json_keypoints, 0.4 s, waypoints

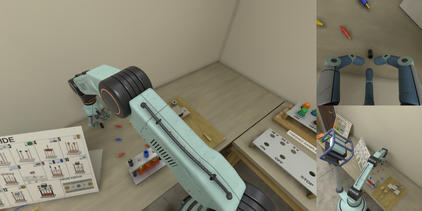R 610 167 46, -1 -1 -100, 33 94 -1, 25, tips 0 -21 132, 18 10 132, -18 10 132. Base. Camera 38 167 696, 56 -37 -74, -55 -84 0
{"arm": {"points": [611.0, 168.3, 166.5, 602.5, 146.1, 46.7, 617.7, 188.9, 46.3], "thumb": [0.0, -20.9, 132.3], "index": [18.1, 10.0, 132.5], "middle": [-17.9, 10.4, 132.4]}, "base": [0.0, 0.0, 0.000]}

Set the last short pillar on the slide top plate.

{"arm": {"points": [606.0, 170.5, 123.8, 597.6, 148.2, 4.0, 612.9, 191.3, 3.6], "thumb": [0.0, -20.8, 132.3], "index": [18.3, 10.0, 132.6], "middle": [-18.1, 10.0, 132.4]}, "base": [0.0, 0.1, 0.000]}
